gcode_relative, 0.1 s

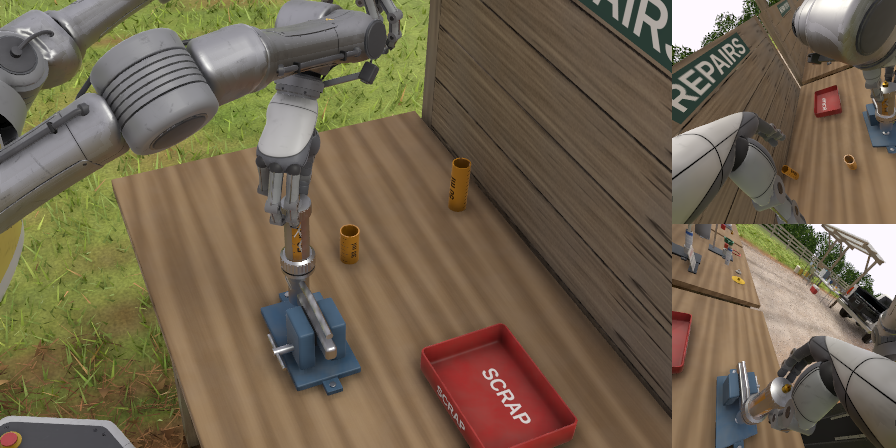R 530 83 241, 0 -1 -100, -28 -96 0, 47, tips 13 19 134, 26 82 135, 7 83 135, -11 43 71. L 594 366 351, 0 0 -100, -85 52 0, 104, tips 9 10 133, 26 -112 135, 6 -113 135, -11 -44 71. Base. Camera 639 -883 1036, -4 76 -65, 100 6 0

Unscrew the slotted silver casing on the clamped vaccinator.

T1 G91 G1 X0.0 Y0.1 Z-0.5 A-0.1 B0.0 C0.4 S41.0
T1 M100 (thumb) 1.0 3.0 0.0
T1 M100 (index) 0.0 -3.0 0.0
T1 M100 (middle) 0.0 -3.0 0.0
